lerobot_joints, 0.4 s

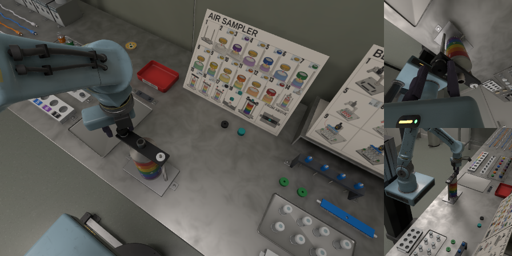R joints -17 14 5 118 -17 57 133, 433 148 212, 0 0 -100, 82 -57 0, 41. Torso joints 553. Base. Camera 285 -125 664, 45 26 -86, 55 -83 4
{"j1.pos": -17.1, "j2.pos": 13.6, "j3.pos": 5.3, "j4.pos": 117.8, "j5.pos": -16.7, "j6.pos": 56.6, "j7.pos": 132.8, "grip.pos": 57, "t1.pos": 552.6, "forward.pos": 0.0, "left.pos": 0.0, "turn_left.pos": 0.0}

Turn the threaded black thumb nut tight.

{"j1.pos": -11.8, "j2.pos": 14.7, "j3.pos": 13.7, "j4.pos": 116.6, "j5.pos": -20.0, "j6.pos": 57.1, "j7.pos": 87.0, "grip.pos": 57, "t1.pos": 552.6, "forward.pos": 0.0, "left.pos": 0.2, "turn_left.pos": 0.0}
